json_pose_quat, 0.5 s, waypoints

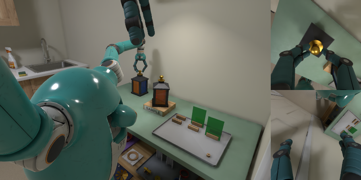R 237 -177 550, 25 0 -97, 0 100 0, 126, tips 0 -75 146, 12 74 147, -12 74 147. L 105 793 213, -1 0 -100, 100 -4 -1, 31, tips 0 24 145, 12 -23 146, -12 -24 147. Base. Camera 275 -481 561, -15 91 -38, 99 16 0
{"right": {"position": [0.237, -0.177, 0.550], "rotation": [0.124, 0.000, 0.992, 0.002], "gripper": 0.126, "thumb": [0.000, -0.075, 0.146], "index": [0.012, 0.074, 0.147], "middle": [-0.012, 0.074, 0.147]}, "left": {"position": [0.105, 0.793, 0.213], "rotation": [0.004, -0.722, -0.692, 0.006], "gripper": 0.031, "thumb": [0.000, 0.024, 0.145], "index": [0.012, -0.023, 0.146], "middle": [-0.012, -0.024, 0.147]}, "base": [0.000, 0.000, 0.000]}

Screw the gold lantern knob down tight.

{"right": {"position": [0.237, -0.178, 0.550]}, "left": {"position": [0.104, 0.794, 0.212], "rotation": [0.003, -0.259, -0.966, 0.003]}}
